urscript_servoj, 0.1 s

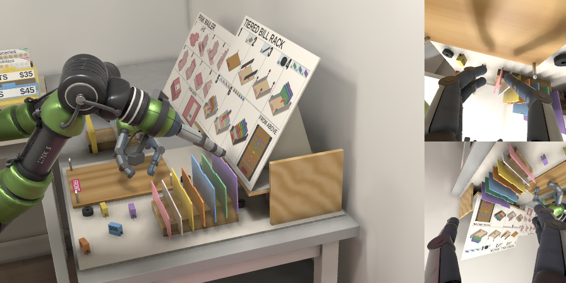R joints 30 16 127 21 -88 -137, 571 -344 240, 50 50 -71, -71 71 0, 126, tips 0 -75 146, 12 74 147, -12 74 147. L joints -22 11 106 12 -73 -138, 530 -75 71, -10 -61 -79, 99 4 -15, 30, tips 0 24 146, 12 -23 147, -12 -23 147. Torso joints 556. Base. Camera 352 -1324 691, 25 88 -41, 95 -29 -5
servoj([0.5154, 0.2778, 2.2213, 0.3602, -1.5431, -2.3929]) # right
rq_move(0) # right
set_thumb([0.000, -0.075, 0.146]) # right
set_index([0.012, 0.074, 0.147]) # right
set_middle([-0.012, 0.074, 0.147]) # right
servoj([-0.3866, 0.1915, 1.8506, 0.2073, -1.2721, -2.4097]) # left
rq_move(194) # left
set_thumb([0.000, 0.024, 0.146]) # left
set_index([0.012, -0.023, 0.147]) # left
set_middle([-0.012, -0.023, 0.147]) # left
set_torso([0.556])
set_base([0.000, 0.000, 0.0000])

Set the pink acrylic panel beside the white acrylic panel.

servoj([0.5165, 0.2772, 2.2231, 0.3614, -1.5443, -2.3930]) # right
servoj([-0.3914, 0.2397, 1.7350, 0.2333, -1.2375, -2.5181]) # left
rq_move(195) # left
set_thumb([0.000, 0.023, 0.146]) # left
set_middle([-0.012, -0.024, 0.147]) # left
set_base([0.000, 0.000, 0.0004])
